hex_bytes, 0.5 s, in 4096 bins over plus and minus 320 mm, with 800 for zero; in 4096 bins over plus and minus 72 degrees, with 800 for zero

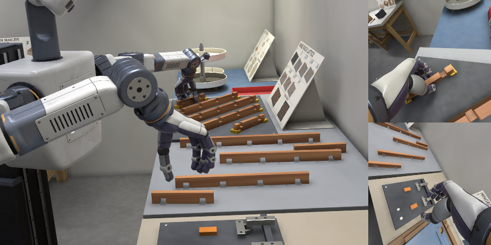R -24 374 896, 0 100 0, 80 0 60, 50, tips 15 14 125, 21 79 126, 4 79 125, -12 80 122, -27 82 109. L 5 564 2158, 27 96 4, 59 -13 -79, 17, tips 17 -31 125, 23 -64 124, 3 -62 122, -13 -72 122, -27 -74 109. Base. Camera 598, -2 30 95, 100 6 0

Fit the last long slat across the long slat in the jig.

80080080080080080079A80080080080080080080080080080080080080080080083385A6F47FE7F780DB957F98077FD7F57FE8078067F880B80081F800800820800800800800
